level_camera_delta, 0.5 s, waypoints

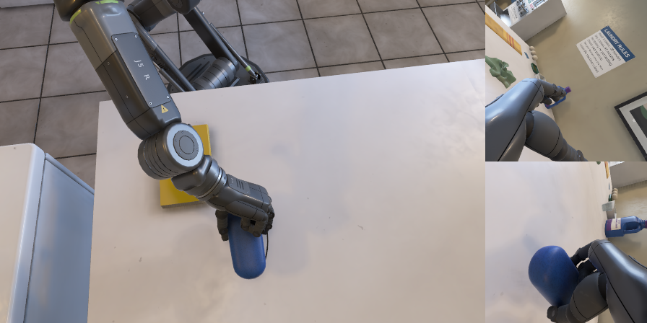R 13 576 123, 5 85 -52, 99 3 14, 40, tips 15 6 125, 16 76 125, 6 45 63, -10 42 56, -22 42 51. L 225 224 605, -11 -16 -98, -99 -5 12, 96, tips 15 12 123, 21 -106 124, 4 -106 125, -13 -107 122, -28 -104 102. Camera 639, 0 91 41, 100 0 0

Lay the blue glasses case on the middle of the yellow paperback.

R405482618501502492485t500519498i500488498m500500500r500500500l501499501 L499500501500500500500
